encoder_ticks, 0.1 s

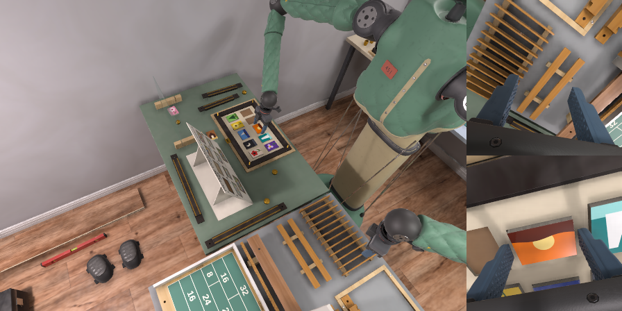R joints 28 75 -81 122 32 -51 65, 433 -422 26, 20 1 -98, -2 100 0, 74. L joints 20 77 -33 134 73 -90 -17, 503 409 333, 0 0 -100, 92 39 0, 58. Torso joints 945. Base. Camera 1039 434 1267, -25 -50 -83, -89 45 1
2367,2907,1122,3432,2416,1465,2790,74,2279,2930,1677,3571,2883,1028,1852,58,945,0,0,2048

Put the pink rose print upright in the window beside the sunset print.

2370,2913,1125,3442,2422,1459,2788,82,2279,2930,1677,3571,2883,1028,1852,58,945,0,0,2048
